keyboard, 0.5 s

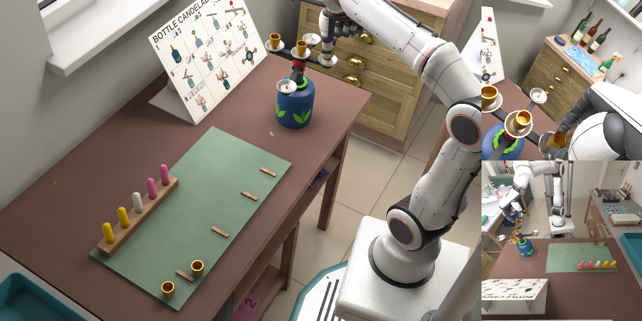R 246 865 1167, -1 100 0, 38 0 93, 10, tips 22 46 176, 22 89 178, 9 64 88, -14 61 79, -31 60 72. Camera 1934, 1 75 66, 100 -1 0

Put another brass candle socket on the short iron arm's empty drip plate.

> d1 f9 x10 thumb 0 -3 1 index 0 3 1 middle 0 0 1
